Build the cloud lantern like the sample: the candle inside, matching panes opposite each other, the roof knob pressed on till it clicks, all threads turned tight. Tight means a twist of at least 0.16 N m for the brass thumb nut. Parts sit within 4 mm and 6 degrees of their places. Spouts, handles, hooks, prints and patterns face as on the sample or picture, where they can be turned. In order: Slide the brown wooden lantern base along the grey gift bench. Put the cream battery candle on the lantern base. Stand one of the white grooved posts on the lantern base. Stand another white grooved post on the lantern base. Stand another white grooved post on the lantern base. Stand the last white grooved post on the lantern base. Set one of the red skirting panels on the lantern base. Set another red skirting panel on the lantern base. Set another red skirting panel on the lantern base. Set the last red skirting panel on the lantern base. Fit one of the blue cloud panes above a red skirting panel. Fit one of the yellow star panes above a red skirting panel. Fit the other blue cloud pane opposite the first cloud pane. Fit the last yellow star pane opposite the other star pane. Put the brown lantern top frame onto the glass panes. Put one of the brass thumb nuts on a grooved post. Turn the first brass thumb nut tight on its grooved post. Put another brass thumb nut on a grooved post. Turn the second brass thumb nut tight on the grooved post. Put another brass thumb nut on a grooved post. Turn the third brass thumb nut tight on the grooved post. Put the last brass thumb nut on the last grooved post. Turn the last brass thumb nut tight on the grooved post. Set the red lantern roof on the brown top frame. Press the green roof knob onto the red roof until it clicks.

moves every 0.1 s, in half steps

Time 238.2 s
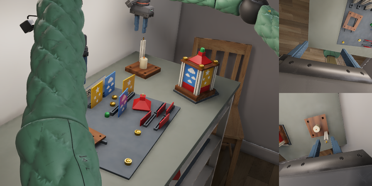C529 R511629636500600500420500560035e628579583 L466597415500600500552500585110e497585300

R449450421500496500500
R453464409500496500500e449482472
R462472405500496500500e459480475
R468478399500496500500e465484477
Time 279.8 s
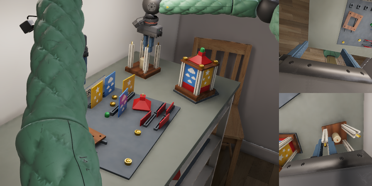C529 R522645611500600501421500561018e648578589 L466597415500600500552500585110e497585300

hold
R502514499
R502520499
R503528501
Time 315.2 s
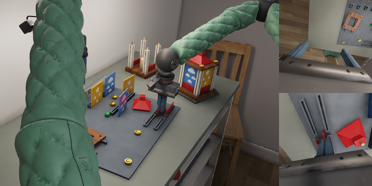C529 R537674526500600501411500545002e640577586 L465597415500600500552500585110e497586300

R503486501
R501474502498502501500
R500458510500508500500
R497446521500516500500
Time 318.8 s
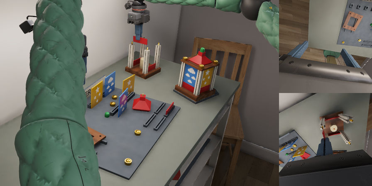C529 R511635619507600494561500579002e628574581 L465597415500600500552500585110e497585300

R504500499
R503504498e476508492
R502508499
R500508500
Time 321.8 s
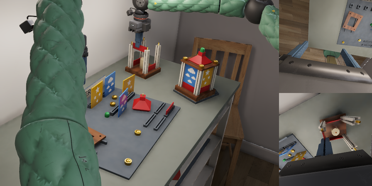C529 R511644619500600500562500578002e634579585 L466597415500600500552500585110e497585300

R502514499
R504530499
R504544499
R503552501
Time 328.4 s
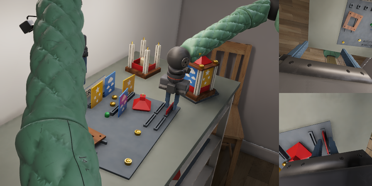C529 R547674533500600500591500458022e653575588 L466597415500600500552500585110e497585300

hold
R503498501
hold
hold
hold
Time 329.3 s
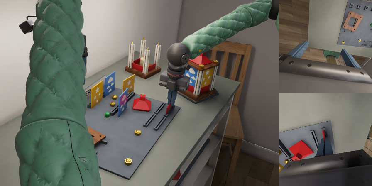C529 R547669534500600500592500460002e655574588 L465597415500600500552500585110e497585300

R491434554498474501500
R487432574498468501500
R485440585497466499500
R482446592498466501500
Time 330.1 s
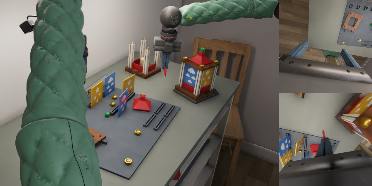C529 R539645570501600496600500508002e664575590 L466597415500600500552500585110e497585300

R480458596498466501500
R481462597500466500500
R481462600500464500500e462502497
R481464600499464498500e453502495
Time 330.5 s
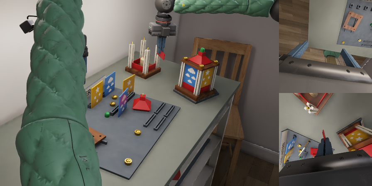C529 R535637592502600495594500534002e661577590 L466597415500600500552500585110e497585300

R481466600499466498500e448506494
R482470602500466500500e442508493
R481472600500466500500
R480474603500464500500
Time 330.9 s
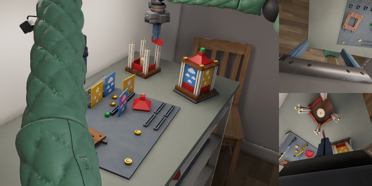C529 R530630614504600494582500557002e652578589 L466597415500600500552500585110e497586300

R480486598500466500500
R483498593502468499500
R486512572502472499500
R490524550502478499500
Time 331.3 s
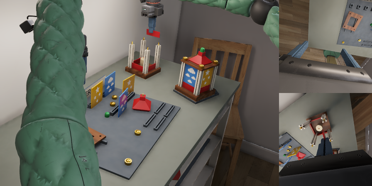C529 R526630634506600494566500575002e640581588 L465597415500600500552500585110e497585300

R497526524502486499500
R500520507
R502508499
hold
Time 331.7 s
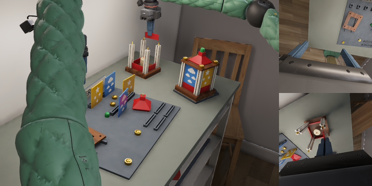C529 R525635638507600495561500579002e638584588 L466597415500600500552500585110e497585300

hold
hold
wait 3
R502496496
hold
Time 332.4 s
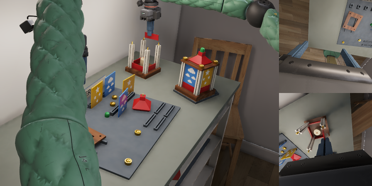C529 R525635637507600495562500579002e638584588 L466597415500600500552500585110e497585300

R503496498
hold
hold
R502502499
R502506499
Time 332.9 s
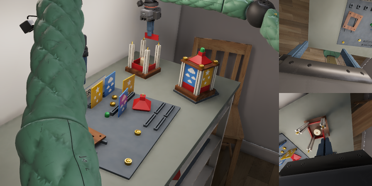C529 R525636637507600495562500579002e638584588 L466597415500600500552500585110e497585300

R503508498
R503508498
R503508498
R503508498
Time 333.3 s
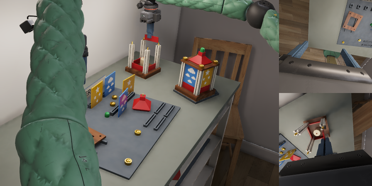C529 R525638637507600495562500579002e638585588 L466597415500600500552500585110e497585300

R503508498
R502508499
R500504500
R498502501
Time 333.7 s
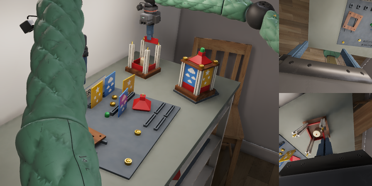C529 R525640637507600495562500579002e638586588 L466597415500600500552500585110e497585300

R500502500e474508494
R502504499502500503500e481504496
R503506498503500505500
R505508497504500507500
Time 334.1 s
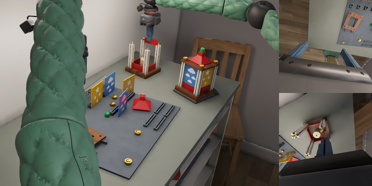C529 R525642637505600497562500579002e640585589 L466597415500600500552500585110e497586300

R505508497506502508500
R503508498506500508500
R503504498503500505500
hold
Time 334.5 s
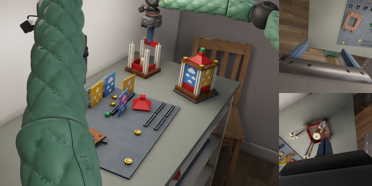C529 R525644637500600500562500579002e644586590 L466597415500600500552500585110e497585300

hold
R502506499
R502514499
R503530498
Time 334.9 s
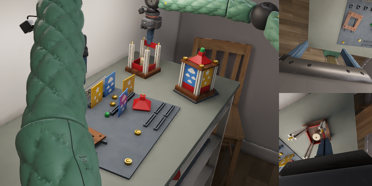C529 R525646637500600500562500578002e644587590 L466597415500600500552500585110e497585300

R503542498
R502552499
R502556499500498500500
R503560498
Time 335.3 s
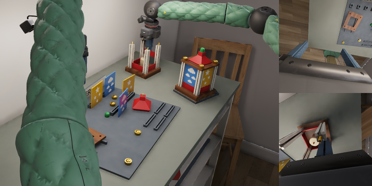C529 R525659637501600500561500579002e644592592 L466597415500600500552500585110e497585300

R502554499
R502544499e479522497
R502532499
R502522496
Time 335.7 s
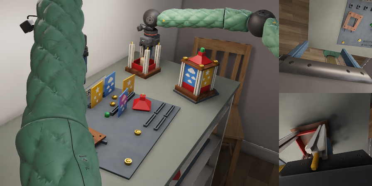C529 R525669637501600500561500579002e644595592 L466597415500600500552500585110e497585300

R502514496
R502504499
R502500499
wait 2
R502498499
hold
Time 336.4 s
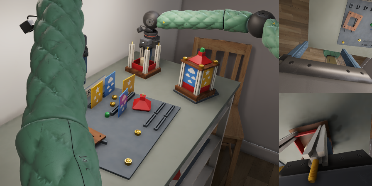C529 R525670637500600500561500579002e644596592 L466597415500600500552500585110e497585300

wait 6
R502496499500500500513
hold
hold
hold
hold
R503496498
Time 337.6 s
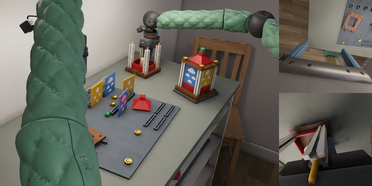C529 R525670637500600500561500579015e644596592 L466597415500600500552500585110e497585300

hold
hold
R502496499
R502488499
R501476497
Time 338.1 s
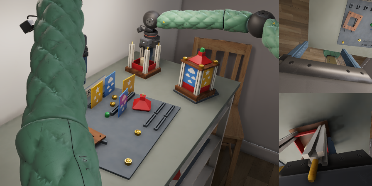C529 R526669637500600500561500579015e644596592 L466597415500600500552500585110e497585300

R502450496500502500500
R501430494500508500500
R495412486501518502500
R488406475500526500507
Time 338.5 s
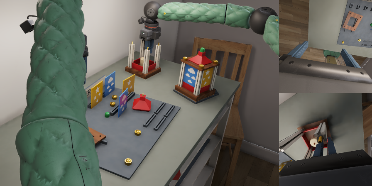C529 R525656636500600500567500574015e645591591 L466597415500600500552500585110e497585300

R481416457500530500500e466464482
R471428443500534500500e459462479
R465440430500536500500
R460452423500538500500
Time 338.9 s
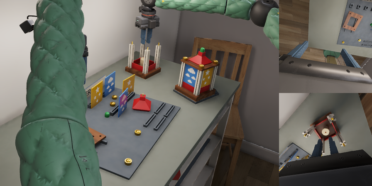C529 R519640624500600500583500555022e641582588 L466597415500600500552500585110e497585300

R458466420500538500500
R456474414500536500500
R455482412500536500500
R456488414500536500500e443484473
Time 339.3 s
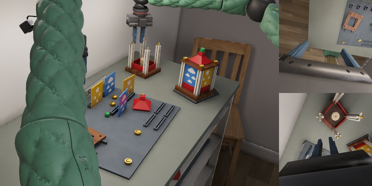C529 R509635606500600501595500530022e635576584 L465597415500600500552500585110e497585300

R455494412498536501500e439484471
R454500410498538501500
R456504414500538500500
R457510415500536500500
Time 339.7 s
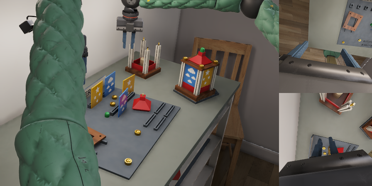C529 R497635584500600501600500498022e623571577 L465597415500600500552500585110e497586300

R458514417498536501500
R458520417498536501500
R459530419500536500500e432504467
R462540426500536500500e433506466
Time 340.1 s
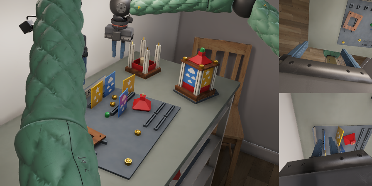C529 R488640569500600500597500475022e615570573 L465597415500600500552500585110e497585300

R472546444500532500500
R483548464498524501500
R492538481498514501500
R501524494
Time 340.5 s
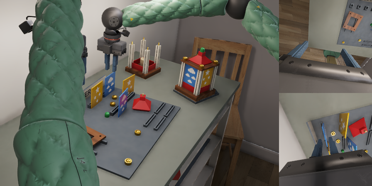C529 R483650560500600500590500457022e609572570 L465597415500600500552500585110e497585300

R504508499
R504500499
hold
hold
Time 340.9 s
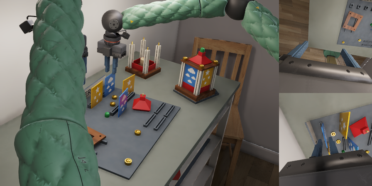C529 R483652559500600500590500457022e608572570 L466597414500600500552500585110e497585300

hold
hold
R504498502
R505496504
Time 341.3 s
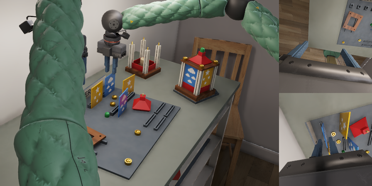C529 R483652559500600500590500457022e608573570 L465597415500600500552500585110e497585300

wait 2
R503498501
hold
R503502501
R503508501
